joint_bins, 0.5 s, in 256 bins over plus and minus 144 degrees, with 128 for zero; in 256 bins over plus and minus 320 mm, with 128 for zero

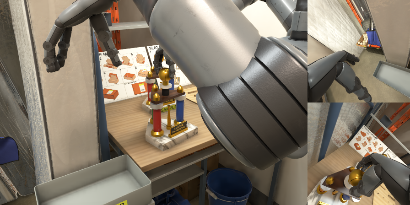R joints 128 48 -101 125 84 -72 110, 491 41 269, 1 -2 -100, 99 -13 1, 60, tips 17 8 124, 27 84 125, 6 85 125, -13 40 63. L joints 100 147 -60 123 -83 100 -132, 291 441 408, 0 -1 -100, -64 -77 1, 96, tips 17 13 122, 29 -106 123, 6 -107 125, -18 -107 121. Torso joints 603. Base. Camera -162 645 509, 71 -59 -38, -65 -76 -3

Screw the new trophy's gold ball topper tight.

120 139 131 129 134 152 73 158 128 129 128 128 128 128 128 128 128 128 128 129 128 128 128 128 128 128 128 255 128 128 128 128 128 128 128 128 128 128 128 128 128 128 128 128
